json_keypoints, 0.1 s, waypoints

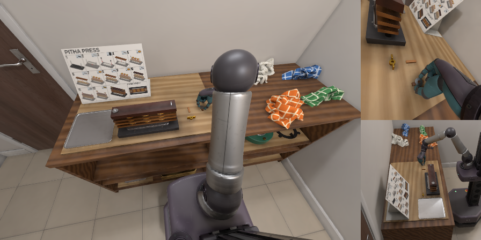R 520 -80 30, -12 13 -98, 65 76 3, 12, tips 15 27 124, 15 66 125, 7 43 74, -10 41 66, -21 39 60. Base. Camera 16 140 599, 60 -10 -80, -17 -98 0
{"arm": {"points": [534.3, -96.3, 148.4, 510.0, -92.6, 29.9, 531.0, -67.9, 30.8], "thumb": [15.2, 27.4, 124.2], "index": [15.3, 66.4, 125.5], "middle": [6.6, 43.3, 74.0], "ring": [-9.7, 40.5, 66.2], "little": [-21.5, 39.3, 59.5]}, "base": [0.0, 0.0, 0.000]}

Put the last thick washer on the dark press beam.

{"arm": {"points": [534.0, -96.6, 147.6, 509.9, -92.5, 29.1, 529.9, -69.2, 29.8], "thumb": [15.2, 28.4, 124.2], "index": [14.3, 66.4, 125.5], "middle": [6.6, 43.5, 73.2], "ring": [-10.5, 40.7, 65.3], "little": [-21.1, 39.3, 59.1]}, "base": [-0.5, 0.5, 0.000]}
